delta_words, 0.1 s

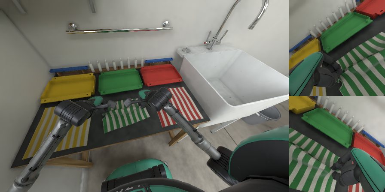R 5 445 283, -10 100 -1, -23 -1 97, 1, tips 14 39 123, 25 49 125, 6 61 123, -10 43 56, -22 41 51. L -181 444 240, 9 100 3, 23 1 -97, 0, tips 17 -52 120, 24 -55 125, 6 -50 121, -10 -43 56, -22 -42 51. Base. Head -14 42. Camera 500, 3 79 62, 100 -4 0

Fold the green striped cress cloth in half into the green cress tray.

R up 9 away 1 close 1t502509497i497493498m500500500r500500500l501499501 L up 9 away 1t501484491i496515494m499506496r500500500l501500501
